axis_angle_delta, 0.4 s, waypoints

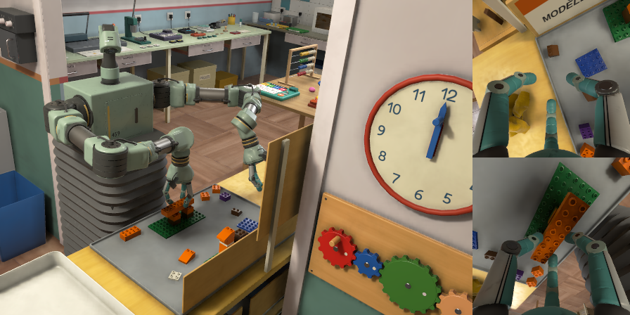R 396 12 891, 1 4 -100, -100 0 -1, 42, tips 0 -24 151, 25 19 150, -26 18 150. L 571 267 934, 47 5 -88, 11 -99 1, 56, tips 0 36 146, 31 -18 146, -31 -18 147. Base. Camera 1359 -930 1723, -55 71 -44, 76 64 8

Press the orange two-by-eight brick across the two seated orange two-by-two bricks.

right position: 0.0 0.0 -1.2; rotation: -0.94 0.34 0.05 0.3; gripper: 2.7; thumb: 0.0 1.8 -0.7; index: -1.1 -1.2 -0.4; middle: 1.0 -1.2 -0.4
left position: 0.0 -0.1 0.0; rotation: 0.35 0.62 -0.70 0.2; gripper: 5.6; index: 0.0 0.0 0.0; middle: 0.0 0.0 0.0
base: 0.0 0.0 0.0
